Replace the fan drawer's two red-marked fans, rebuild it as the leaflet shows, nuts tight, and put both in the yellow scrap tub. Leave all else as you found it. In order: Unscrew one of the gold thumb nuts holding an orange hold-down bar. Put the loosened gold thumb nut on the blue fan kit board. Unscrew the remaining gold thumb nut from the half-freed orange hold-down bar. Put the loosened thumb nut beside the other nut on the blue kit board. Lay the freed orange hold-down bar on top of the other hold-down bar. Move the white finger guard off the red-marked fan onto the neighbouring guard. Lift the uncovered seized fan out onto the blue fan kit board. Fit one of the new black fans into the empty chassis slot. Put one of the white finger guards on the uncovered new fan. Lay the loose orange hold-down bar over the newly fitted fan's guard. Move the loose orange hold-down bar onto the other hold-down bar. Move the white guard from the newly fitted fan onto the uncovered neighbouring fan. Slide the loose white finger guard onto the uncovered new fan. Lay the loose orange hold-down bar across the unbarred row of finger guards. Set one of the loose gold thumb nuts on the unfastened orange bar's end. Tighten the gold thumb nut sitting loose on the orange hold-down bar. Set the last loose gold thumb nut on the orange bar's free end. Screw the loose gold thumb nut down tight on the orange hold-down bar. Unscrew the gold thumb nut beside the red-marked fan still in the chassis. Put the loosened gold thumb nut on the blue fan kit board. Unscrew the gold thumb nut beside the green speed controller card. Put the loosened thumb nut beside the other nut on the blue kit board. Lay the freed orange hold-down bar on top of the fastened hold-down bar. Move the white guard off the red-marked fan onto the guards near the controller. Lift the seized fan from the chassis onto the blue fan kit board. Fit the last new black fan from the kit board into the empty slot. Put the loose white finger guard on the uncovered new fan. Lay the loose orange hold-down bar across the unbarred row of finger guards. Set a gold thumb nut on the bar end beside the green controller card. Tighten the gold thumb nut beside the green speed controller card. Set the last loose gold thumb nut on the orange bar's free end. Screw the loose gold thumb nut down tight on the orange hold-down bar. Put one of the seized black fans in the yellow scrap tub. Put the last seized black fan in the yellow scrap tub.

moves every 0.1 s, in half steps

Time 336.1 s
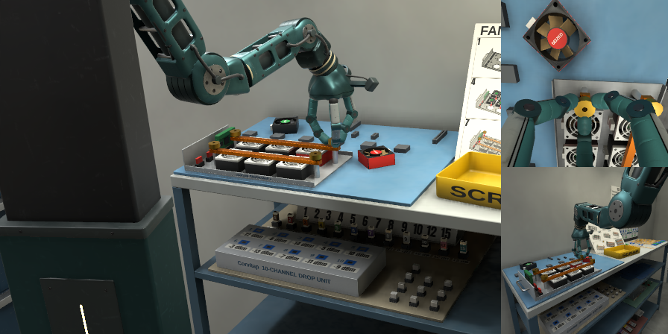C521 R532627613500600499414500450019t500482652i516509651m484509652e470575559

Rt500511495i488493493m513491492
Rt500505498i494497497m506496497
R498498501502502499500t500499500i500500501m500500501
R498498501502506499500t500499500i501500500m499501500
R498498501500510500500t500498500i501501500m499501500
R498500501500540500500t500498499i501501499m498501499
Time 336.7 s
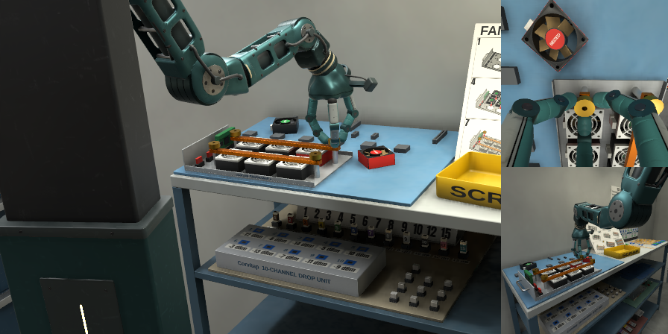C521 R532627613500600500412500453024t500480652i518510652m483510652e469575559

R500500500500580500500t500497499i503502499m497502499
R500500500500608500500
R501500502500616500500t500498500i501501500m498501500
R501500502500616500500t500498501i501500501m498501501
R501498502499614498500
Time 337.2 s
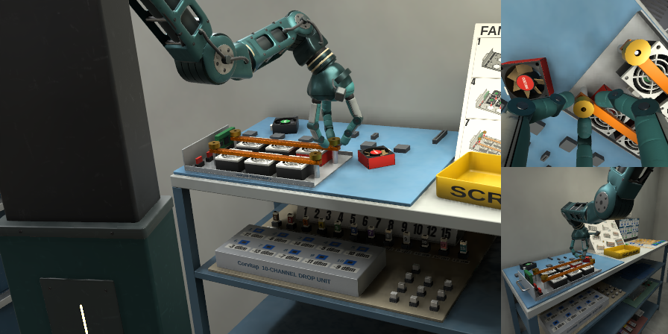C521 R532627613500600500413500549031t500476652i521512652m480512652e473569569

R501498502499614498500
R501498502500614500500i501500500
R502498499500600500500
R502500499500580500500
R500500500500566500500
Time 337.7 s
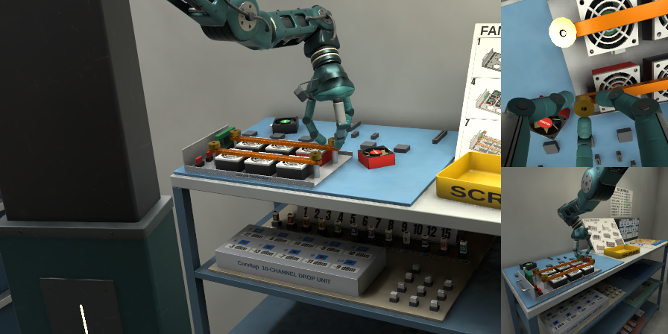C521 R532627613501600500476500597032t500476652i521512652m479512652e486553582

R500500500500566500500
R499500498506582499500e551420523
R498498497510602497500
R498500497510612497500
R499500498506614499500e522504471
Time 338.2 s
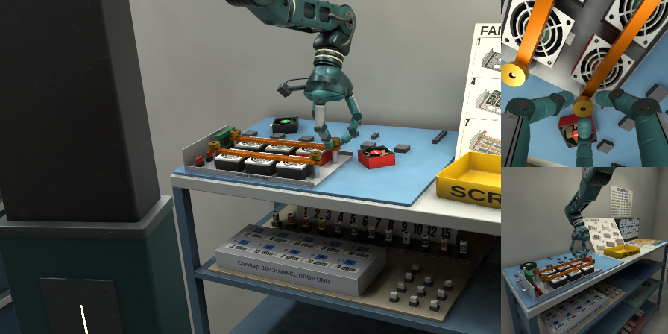C521 R532627613505600504561493579032t500476652i521512652m479512652e496539584

R499500498504616502500
R499500498502616508500
R503500501499614510500
R502502499497612511500
R500500500498600508500
